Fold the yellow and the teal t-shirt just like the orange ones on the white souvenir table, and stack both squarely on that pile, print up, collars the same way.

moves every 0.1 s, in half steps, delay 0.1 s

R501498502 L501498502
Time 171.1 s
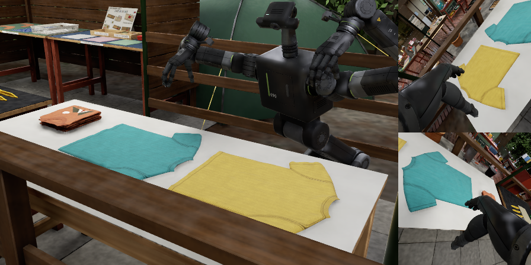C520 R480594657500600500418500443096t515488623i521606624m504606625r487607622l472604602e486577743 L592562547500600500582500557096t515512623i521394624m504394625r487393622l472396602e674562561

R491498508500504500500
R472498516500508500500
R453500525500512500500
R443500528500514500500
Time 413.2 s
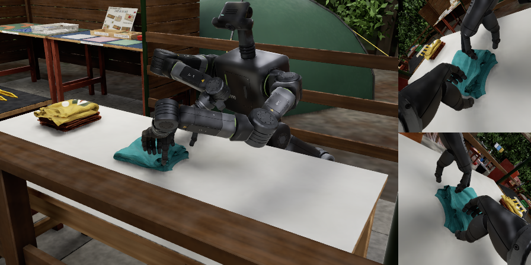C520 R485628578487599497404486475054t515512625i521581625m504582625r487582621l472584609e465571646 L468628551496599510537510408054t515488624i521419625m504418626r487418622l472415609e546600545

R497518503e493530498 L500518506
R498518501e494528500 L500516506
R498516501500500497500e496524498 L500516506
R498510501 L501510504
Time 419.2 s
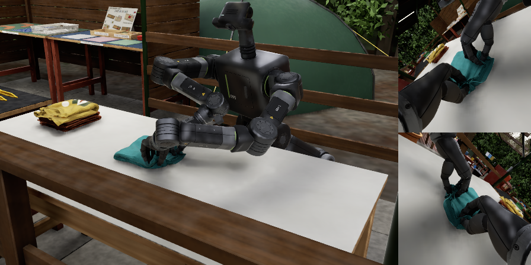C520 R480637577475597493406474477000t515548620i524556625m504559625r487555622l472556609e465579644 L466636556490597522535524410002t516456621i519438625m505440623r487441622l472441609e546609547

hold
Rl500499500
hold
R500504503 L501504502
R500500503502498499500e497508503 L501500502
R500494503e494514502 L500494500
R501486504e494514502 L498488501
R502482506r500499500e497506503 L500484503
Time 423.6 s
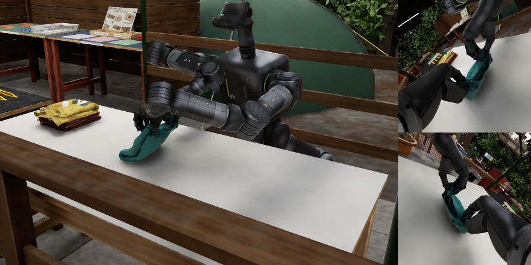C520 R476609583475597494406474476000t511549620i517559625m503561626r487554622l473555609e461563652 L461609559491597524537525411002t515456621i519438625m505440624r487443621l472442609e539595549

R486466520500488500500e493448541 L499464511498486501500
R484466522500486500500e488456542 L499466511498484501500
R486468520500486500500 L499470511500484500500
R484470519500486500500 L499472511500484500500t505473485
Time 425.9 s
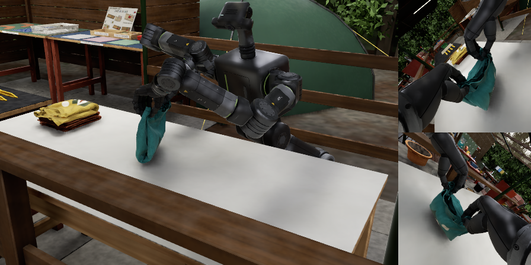C520 R468595591478597488414475455000t511549620i517559625m503561627r487554622l473555609e454550671 L460595563485597520559525423002t515457622i519439625m504440625r487445622l472443609e545592545

R489474518500488500500 L503474516498488501500
R489474518500486500500 L505474515498486501500
R487472519502484499500 L503472516500482500500m500511495
R486470520502482499500 L504470517500482500500
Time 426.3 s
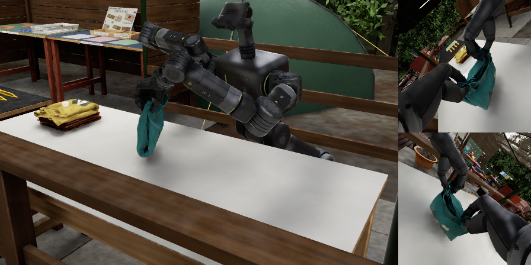C520 R466591594479597486419475448000t511549620i517559625m503561627r487554622l473555609e450549678 L461590566483597519566525429002t515457622i519439625m505440625r487445622l472444609e547590543

R487470522500480500500 L506470519499482498500
R487470522500480500500 L510468521499480498500
R487468522500480500500i503478491e484502548 L510468521500478500500
R487468522502478499500e485502550 L511468522500478500500
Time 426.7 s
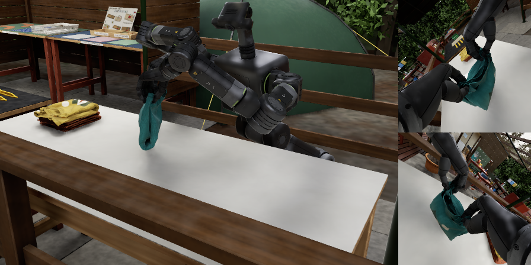C520 R463585598481597484426475437000t511549620i517559625m503561627r487554622l473555609e447549686 L462585569481597516575525439002t515457622i519439625m504440625r487445622l472444609e550588542

R489468520502478499500 L511468522500478500500
R489468520500476497500t509526485r501499499 L512468524499478498500
R489468520500476500500 L514468522499476498500
R491470521500476500500 L515468524499474498500
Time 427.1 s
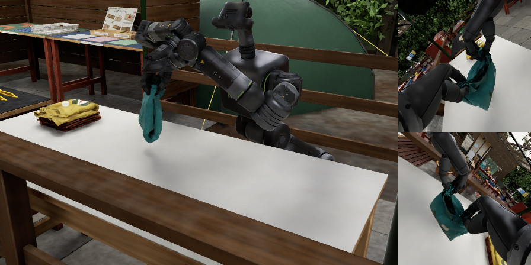C520 R461579601485597482437477426000t511549620i517558625m503561627r487553622l473555609e444550696 L464579573479597512584524451002t514457622i519439625m504440625r487445622l472444609e553585541

R493470519500476500500r500499500 L517470525500474500500
R493472519502474499500 L518470527500476500500
R491472521502474499500 L518472527499476498500i501522491
R493472519502476499500 L518472527499474498500e507466502
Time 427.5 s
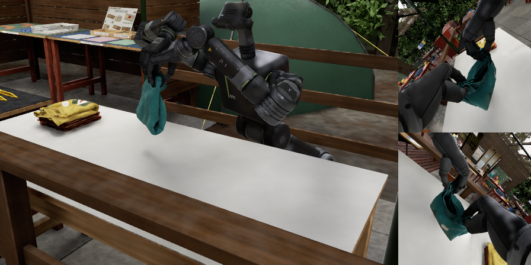C520 R459573605489597480452477416000t511549620i517558625m503561627r488553622l473555609e442553703 L467573578478597508591524466002t514457622i519439625m504440625r487445622l472444609e556580540

R494474518502476499500 L518474527499474498500e505466503
R496476517502476499500 L519474526499476498500e504466505
R496476514500476500500 L518476527500478497500
R496478514503478500500 L517478525500478497500
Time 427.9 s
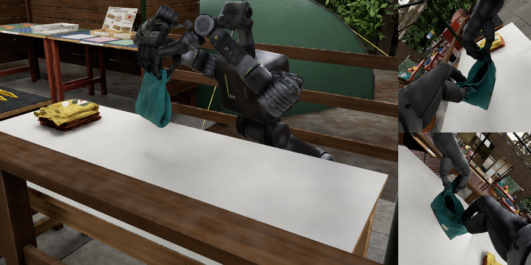C520 R458568608493598479466478408000t511549620i517558625m503561627r488553622l473555609e441555708 L471568582478597504596522482002t514457622i520440625m504440625r487445622l472444609e557573541

R496480514503480500500 L517480522499478498500
R498480513502480499500 L517480522499480498500
R499482511500482500500 L515482521500482500500
R501486510500486500500 L512486516500486500500
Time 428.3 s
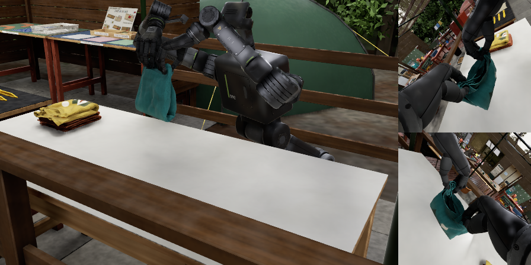C520 R458565610496598480480479404000t511549620i517558625m503561627r488553622l473555609e440557710 L474565587479598501598521496002t514457622i520440625m504440625r487445622l472444609e557568542

Li500522491
hold
hold
L503498500t506469483
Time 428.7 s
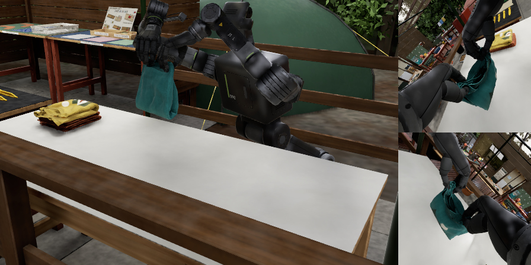C520 R458564611497598480484479403000t511549620i517558625m503561627r488553622l473555609e440558710 L474564588479598500598521501002t514457622i518440625m504440625r487445622l472444609e556565543

R501498502
L506498500
R503498500 Lr500502500l501501500
hold
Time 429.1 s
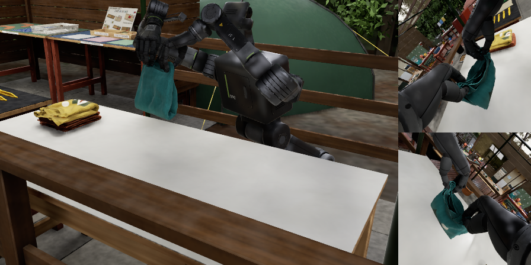C520 R458564611497598480484479403000t511549620i517558625m503561627r488553622l473555609e440558710 L475564588479598500598521501002t513457622i518440625m504440625r487445622l472444609e557565543

hold
hold
hold
hold
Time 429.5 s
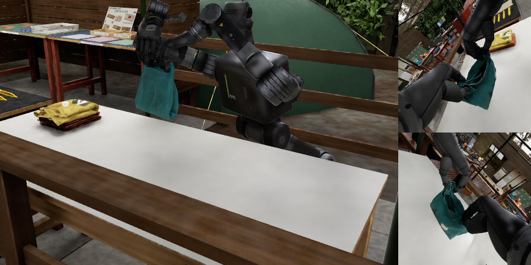C520 R458564611497598480484479403000t511549620i517558625m503561627r488553622l473555609e440558710 L475564588479598500598521501002t513457622i518440625m504440625r487446622l473445609e557565543

R501498502
hold
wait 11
B500498501
B500494502
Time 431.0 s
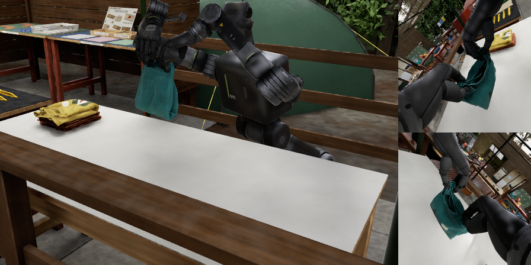C520 R458564611497598480484479403000t511549620i517558625m503561627r488553622l473555609e440558710 L475564588479598500598521501002t513457622i518440625m504440625r487446622l473445609e557565543

B501488504
B502480506
B502473508
B502466510
